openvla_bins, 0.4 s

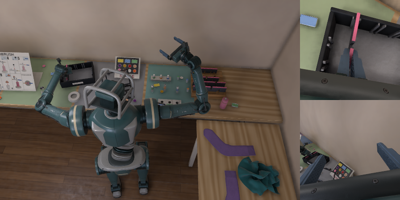R 112 -329 1541, -66 -58 49, 72 -67 17, 110. L -643 -207 1992, -10 4 99, 98 -16 10, 5. Base. Camera 2424, -1 -57 -82

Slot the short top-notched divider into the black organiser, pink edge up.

128 128 128 128 128 128 255 128 133 135 128 128 128 1 128 128 128
